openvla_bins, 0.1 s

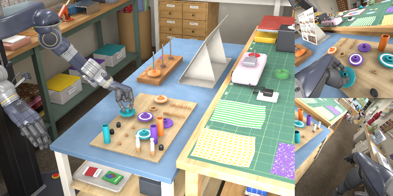R -370 130 1120, 5 87 48, 85 22 -48, 96, tips 15 -12 123, 21 106 124, 4 106 125, -13 107 122, -28 104 102. L -88 45 1506, 21 96 18, -89 26 -38, 6, tips 15 -31 125, 16 -60 126, 6 -44 67, -10 -40 59, -21 -40 53. Base. Camera 808, -5 -87 -48

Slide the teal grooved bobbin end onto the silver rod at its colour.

128 128 128 128 128 128 255 128 128 128 128 128 128 128 128 128 128 128 128 128 128 128 128 122 125 128 128 128 0 128 128 128 128 128 128 128 128 128 128 128 128 128 128 128 128 128 128
